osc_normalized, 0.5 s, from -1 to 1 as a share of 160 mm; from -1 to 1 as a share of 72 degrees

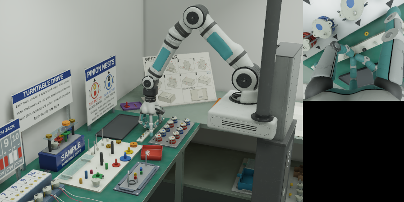R 537 22 21, 0 0 -100, 98 21 0, 5, tips 0 -10 133, 102 -33 138, 7 9 133, -7 9 133, -106 -34 135. Camera -348 1736 885, 43 -83 -35, -89 -46 0

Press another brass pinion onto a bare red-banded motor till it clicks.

[-0.163, -0.183, 0.238, -0.001, 0.001, 0.050, 1.00, 0.000, 0.000, 0.000, -0.002, 0.000, -0.002, 0.000, 0.000, 0.000, 0.000, 0.000, 0.000, 0.000, 0.000, 0.000]
